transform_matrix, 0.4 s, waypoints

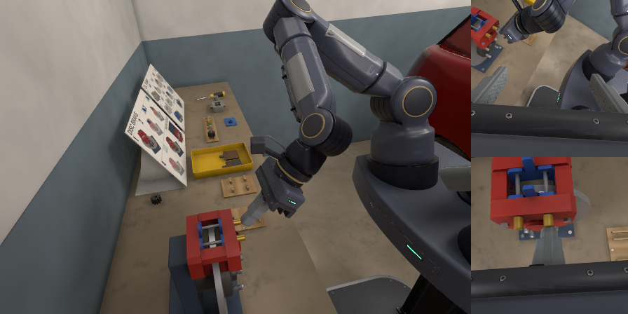R 494 -41 1001, 63 -2 -77, -3 -100 0, 0. L 297 165 1260, 10 -77 -63, -92 -31 24, 110. Base. Camera 566 319 1400, -13 -82 -56, -98 20 -7
right matrix: 0.773 -0.030 0.634 0.494 -0.023 -1.000 -0.020 -0.041 0.634 0.001 -0.773 1.001; gripper: 0.000
left matrix: 0.383 -0.918 0.098 0.297 -0.552 -0.313 -0.773 0.165 0.741 0.242 -0.627 1.260; gripper: 0.110
base: 0.000 0.000 0.000

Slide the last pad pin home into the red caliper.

right matrix: 0.764 -0.036 0.644 0.478 -0.022 -0.999 -0.029 -0.043 0.644 0.008 -0.765 1.006; gripper: 0.040
left matrix: 0.384 -0.918 0.098 0.299 -0.552 -0.313 -0.773 0.165 0.740 0.242 -0.627 1.260
